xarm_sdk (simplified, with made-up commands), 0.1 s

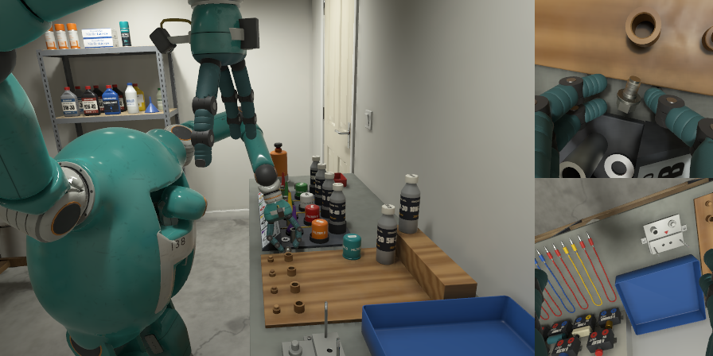R 388 -327 493, 0 0 -100, 0 100 0, 126, tips 0 -75 146, 12 74 147, -12 74 147. L 352 284 31, 31 -18 -93, -91 -35 -23, 31, tips 0 26 147, 12 -22 147, -12 -22 147. Base. Camera 534 -736 572, -22 93 -29, 98 22 -4
right.set_servo_cartesian([387.8, -326.6, 493.3, 179.9, 0.0, 180.0])
right.set_gripper_position(850)
right.move_thumb(0.0, -74.9, 145.6)
right.move_index(11.5, 73.6, 146.7)
right.move_middle(-11.5, 73.6, 146.7)
left.set_servo_cartesian([352.2, 283.7, 30.8, -165.9, -15.8, -72.8])
left.set_gripper_position(208)
left.move_thumb(0.0, 26.0, 147.2)
left.move_index(11.5, -21.9, 146.7)
left.move_middle(-11.5, -21.8, 146.7)
base.move(0.0, 0.0, 0.0)

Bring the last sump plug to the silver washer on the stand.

right.set_servo_cartesian([388.1, -326.8, 492.5, 179.9, 0.0, 180.0])
left.set_servo_cartesian([351.7, 284.0, 25.0, -165.7, -15.7, -72.8])
left.set_gripper_position(188)
left.move_thumb(0.0, 22.9, 146.1)
left.move_index(11.5, -21.6, 146.4)
left.move_middle(-11.5, -21.5, 146.4)
base.move(-0.1, -0.1, 0.0)
